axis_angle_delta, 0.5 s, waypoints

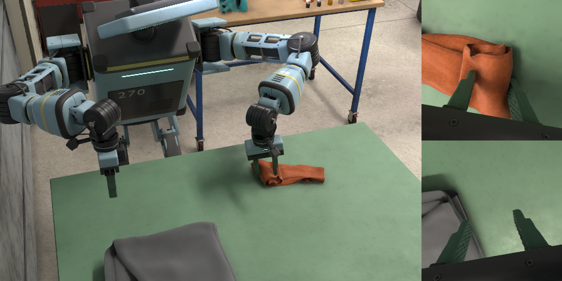R 597 -194 164, 9 -1 -100, -99 6 -9, 61. L 510 293 21, 3 13 -99, -20 -97 -13, 45. Base. Camera 1702 -267 1091, -77 24 -59, 30 95 0

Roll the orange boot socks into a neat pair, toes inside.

right position: 0.0 0.0 0.0
left position: 0.2 0.9 -0.2; rotation: 0.97 -0.25 0.02 4.9; gripper: 2.5
base: 0.0 0.0 0.0
